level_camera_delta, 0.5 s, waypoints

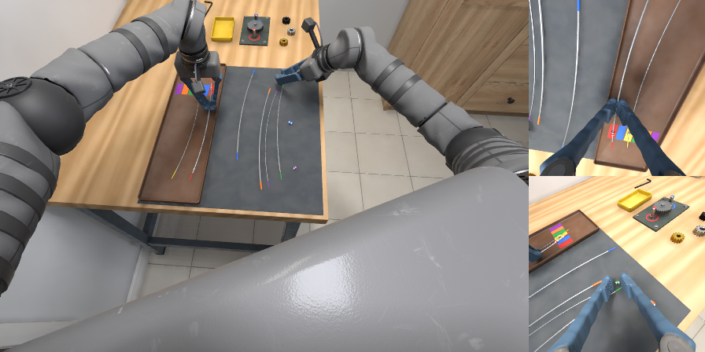R 58 571 641, -59 69 41, 58 0 82, 15. L -158 574 534, 0 100 3, -100 0 1, 0. Camera 605, 0 89 46, 100 0 0

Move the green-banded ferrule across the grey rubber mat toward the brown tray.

R488510508500501499499 L500514501497499500499
